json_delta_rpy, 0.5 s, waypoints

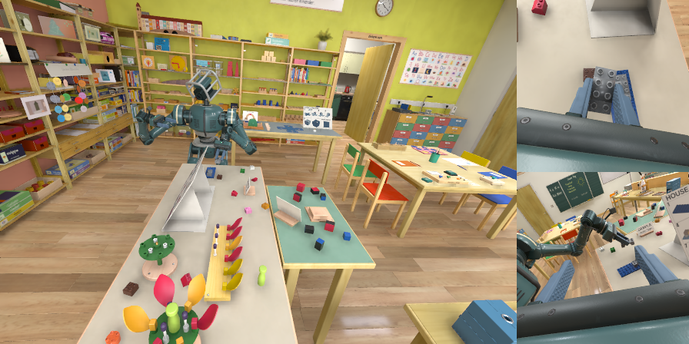R 392 -190 299, 21 97 -10, 97 -23 -13, 90. L 541 151 122, 61 -21 -77, -33 -94 -1, 30. Base. Camera 1898 261 695, -89 11 -44, 8 99 9

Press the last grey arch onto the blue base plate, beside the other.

{"right": {"position": {"x": -0.1, "y": -0.1, "z": 0.1}}, "left": {"position": {"x": -57.4, "y": -58.7, "z": -49.1}, "rotation": {"roll": 0.2, "pitch": 0.5, "yaw": 17.7}, "grip": 0.00}, "base": {"forward": 0.0, "left": 0.1, "turn_left": 0.0}}
